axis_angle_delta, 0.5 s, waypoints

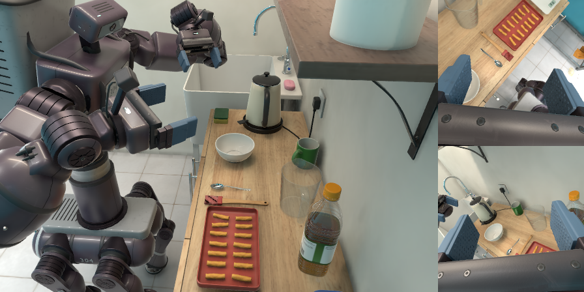R 447 -385 486, 74 67 -4, 65 -73 -22, 94. L 444 47 409, 38 -67 -64, -84 -54 7, 94. Camera 566 -884 761, -6 82 -57, 100 8 0

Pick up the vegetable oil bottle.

right position: 11.4 0.2 -3.1; rotation: 0.71 -0.61 -0.34 30.8
left position: 0.0 0.0 0.0; rotation: -0.85 0.38 -0.36 0.1
